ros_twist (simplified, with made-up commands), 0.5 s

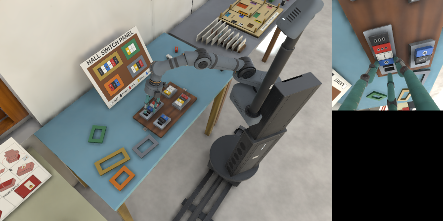R 238 680 1004, -15 27 -95, -52 -84 -16, 51. Base. Camera -593 905 2219, 53 -22 -82, -36 -93 1

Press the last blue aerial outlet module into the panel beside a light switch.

twist: {linear: {x: 0.003, y: -0.004, z: 0.036}, angular: {x: -0.01, y: 0.00, z: 0.00}}
gripper: {position: 0.047}
cmd_vel: {linear: {x: 0.000, y: 0.000}, angular: {z: 0.000}}
